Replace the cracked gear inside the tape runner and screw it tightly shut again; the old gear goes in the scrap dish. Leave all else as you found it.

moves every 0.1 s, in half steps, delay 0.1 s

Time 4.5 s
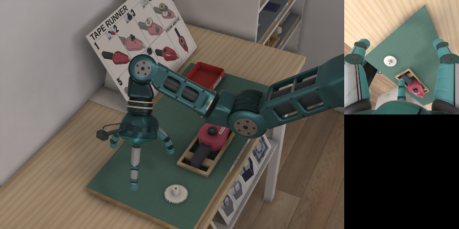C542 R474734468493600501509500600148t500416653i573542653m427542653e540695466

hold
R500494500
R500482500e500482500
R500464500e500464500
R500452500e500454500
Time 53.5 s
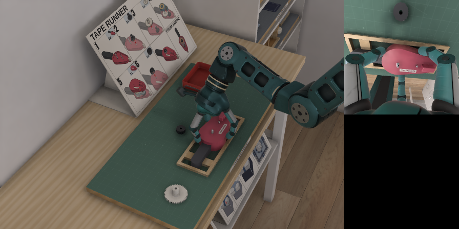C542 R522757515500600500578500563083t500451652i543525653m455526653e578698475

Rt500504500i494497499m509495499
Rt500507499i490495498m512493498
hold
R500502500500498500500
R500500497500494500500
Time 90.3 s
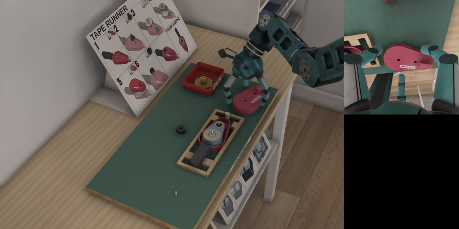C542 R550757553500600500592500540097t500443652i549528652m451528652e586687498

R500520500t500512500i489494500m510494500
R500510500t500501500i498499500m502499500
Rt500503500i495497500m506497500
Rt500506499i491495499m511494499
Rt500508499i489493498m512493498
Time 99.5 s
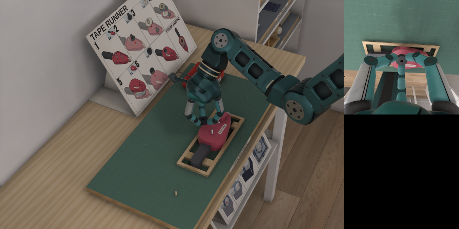C542 R518746514500600501580500559022t500481651i517510652m483510652e575697476

R512518494498494499500
R504510498
hold
hold
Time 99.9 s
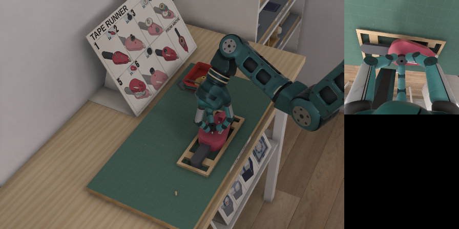C542 R522749512500600500577500563022t500481651i517510652m483510652e578699474

hold
R500502500503500500500
R500504500504500498500
R500508500
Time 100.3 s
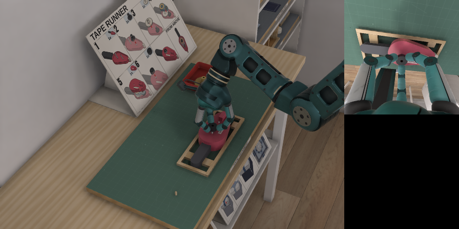C542 R522749512500600501577499563022t500481651i517510652m483510652e578699473

R498510499
R500510500
R500510500
R500510500
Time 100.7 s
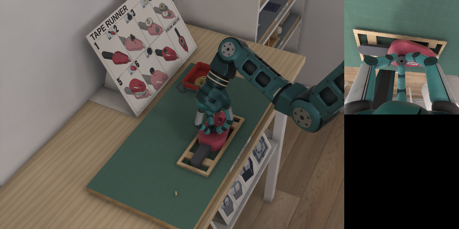C542 R522751512501600501577498563022t500481651i517510652m483510652e578699473

hold
hold
R500502500500544500500
R502504501502590501500i487493493m512493494
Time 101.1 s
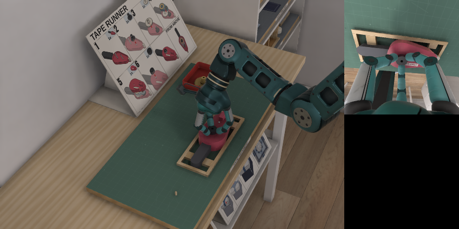C542 R522752512501600501580498561022t500481651i517510652m483510652e580700472

R502504501502608501500t500508496
R500504500502608501500
R500504500502608501500
R500504500502600504500t500506498i491495496m509495496
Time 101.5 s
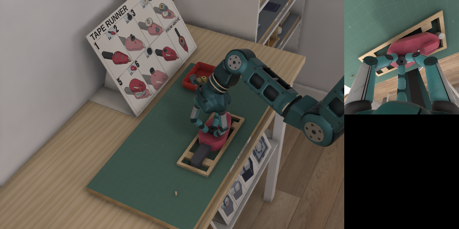C542 R522752512502600501599498487022t500481651i516509651m483510651e585704463

R500502500502564504500t500502500i497498499m503498499
R500502500499516502500t500499500i501500500m499500500
R500504500497458500500t500499500
R500504500498414499500t500498500i501501500m498501500
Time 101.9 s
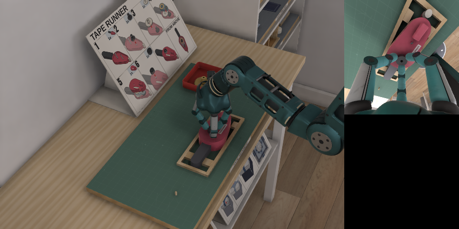C542 R522752512500600500588500453024t500480652i518510652m482510652e586704460

R499502502500392500500t500498500i502501500m498501500
R499500502499388502500m498501500
R499498502499388502500i502501500
R499498502500388500500t500501501i499499501m501499501
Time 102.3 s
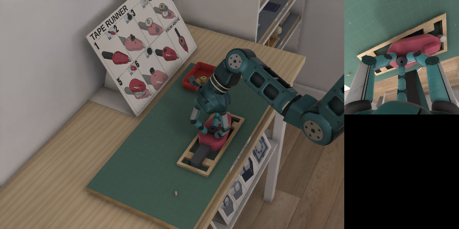C542 R522753512500600500594500533029t500477652i520511652m480512652e581701470

R499498502500388500500t500503501i497498501m503498501
R499498502499394502500t500504500i496498500
R499498502497434500500t500505500i495497500m505497500
R499500502498486499500t500502499i497498498m504498498
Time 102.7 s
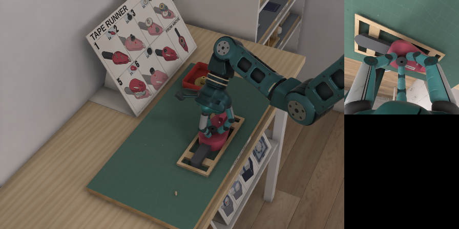C542 R522753512499600500549500587026t500479653i518510653m481511653e575696478

R500500500501544498500t500506497i492496496m509495495
R502500501501588498500t500510495i488493493m514492492
R502500501500608500500t500511495i487492493m515491492
R500500500502612501500
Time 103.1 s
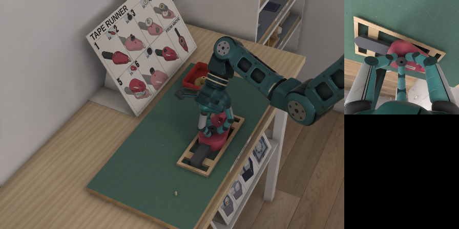C542 R522753513501600500575500566022t500481652i516509652m483510652e579699473

R501498498502612501500m514492493
R501498498500612500500
R498500499500612500500
R498500499502604501500t500508497i490495496m511494495
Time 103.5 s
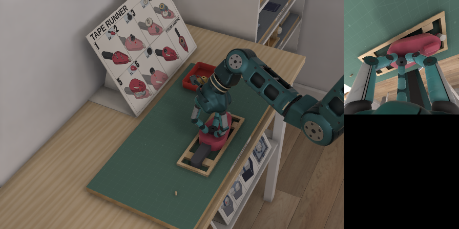C542 R522753513501600499600499498022t500481652i516509652m483510652e584703465

R498498499503564502500t500502499i497498499m504498499
R498498499502516501500t500499500i501500500m499500500
R500500500501458498500t500499500
R502500501501412498500t500498499i501501499m498501499
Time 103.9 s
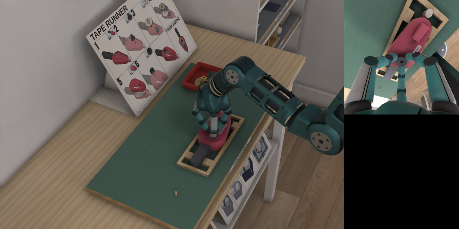C542 R522753512500600500590500456025t500479652i518510653m482511653e586704461

R502500501500392500500t500498500i502501500
R500500500498388499500t500497500i503502500m497502500
R500500500500386500500
R499500502499386502500t500502500i498499500m502499500
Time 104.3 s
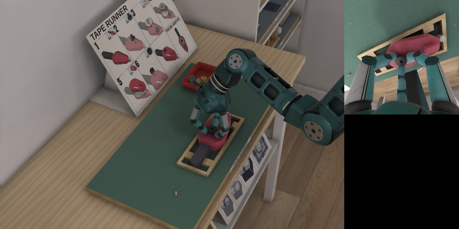C542 R522753512501600501594499533031t500476652i520512652m479512652e581701470

R499500502498388499500t500505500i496498500m504498500
R500498500498396499500
R500498500498434499500t500499500i496498500m504498500
R500500500498484499500t500501499i499499499m501499499
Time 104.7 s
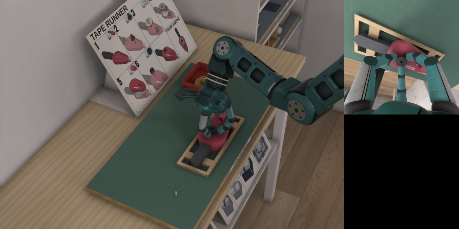C542 R522753512500600501549500587026t500479653i518510653m481511653e574696478

R500500500500544500500t500506498i494497497m506496497
R502500501500590500500t500507498i493496496m508495496
R503500500500608500500t500507497i492495496m509495496
R501500498500612500500t500508497i490494495m510494495
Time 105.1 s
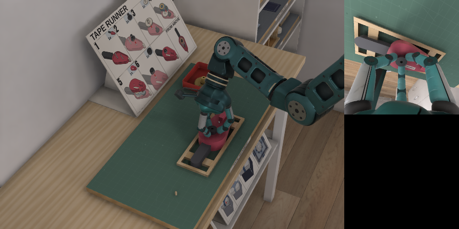C542 R522753513500600500568500573023t500480652i517510652m482510652e577698475

R500500497500612500500t500509496i489494494m511494494
R498500499502612501500t500510496i488493494m513493494
R500500500502612501500i487493494
R500498500502604501500t500508497i490495496m510494496
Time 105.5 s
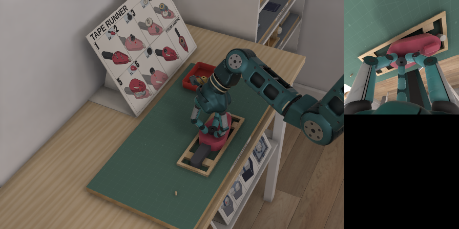C542 R522753512500600499599500488022t500481652i516509652m483510652e585704463

R498498499502566501500t500502499i497498499m503498499
R497500500503516500500t500499500i501500500m499500500
R500500500501458498500t500499500
R500500500501412498500t500498499i501501499m499501499
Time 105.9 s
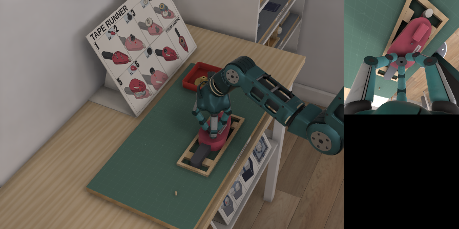C542 R522753512500600500588500452024t500480652i517510652m482511653e586704460

R500500500500392500500t500498499i502501499m498501499
R500500500499388502500t500498500i503501500m497502500
R499500502499386502500i502501500m498501500
R499500502500388500500t500501501i499500501m501499501
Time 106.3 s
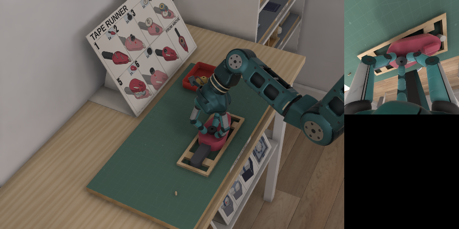C542 R522753512500600500594500533030t500477652i520511652m479512652e581701470

R500500503500388500500t500504501i497498501m507496501
R499498502498396499500t500505500m504498500
R500498500498434499500t500501500i496497500m505497500
R500500500498484499500t500502499i498499499m503498499
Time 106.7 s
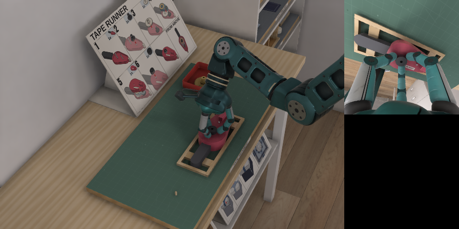C542 R522753512500600500544500590025t500479653i518510653m482511653e573695479

R502500501500544500500t500506498i493496497m509495496
R502500501501588498500t500510496i488493494m513492493
R500500500500608500500t500512494i486492492m516491491
R500500500500612500500t500511495
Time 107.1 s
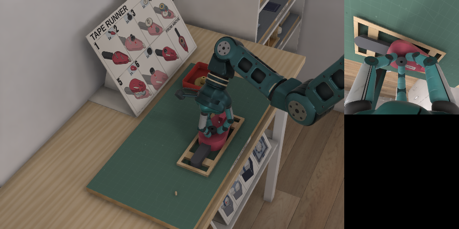C542 R522753512501600500575500566022t500480653i517510652m483510653e579699473

R500500500500612500500
R498498499502612501500i487493493
R500498497502612501500
R500498497502604501500t500508496i490495495m511493494
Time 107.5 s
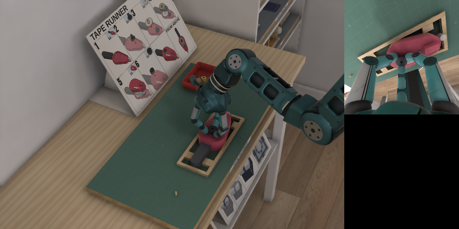C542 R522753513501600499600499498022t500481652i516509652m483510653e584703465

R498498499502566501500t500503499i496498499m504498499
Rt500499500i501500500m499500500
R500500500t500499500m499501500
Rt500498499i501501499m499501499
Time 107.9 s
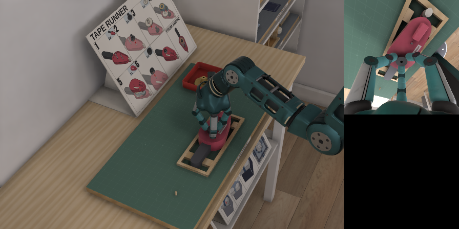C542 R522753512500600500587500450024t500480653i517510653m482510653e586704460

Rt500498499i501501499m498501499
Rt500496500i503502500m497502500
Rt500497500
R500500500500492500500m498501500
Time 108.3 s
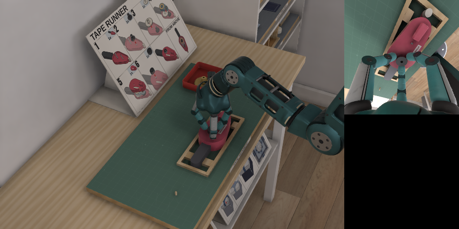C542 R522753512500600500587500451031t500476652i520512652m479512653e586704460

R500502500500454500500t500499500
R502502501500412500500i501501500
R502500501500392500500t500500501
R499498502500390500500
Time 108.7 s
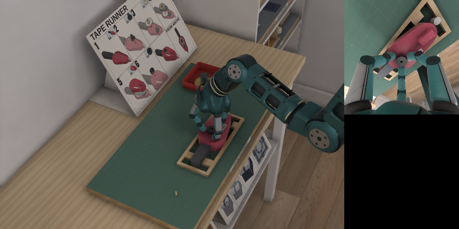C542 R522753512500600500600500492034t500475652i521512652m478513653e585703465

R499498502500388500500
R499500502500388500500t500503500i498499500m503498500
R499500502498388499500t500506500i493496500m505497500
R500498500498394499500i492495500
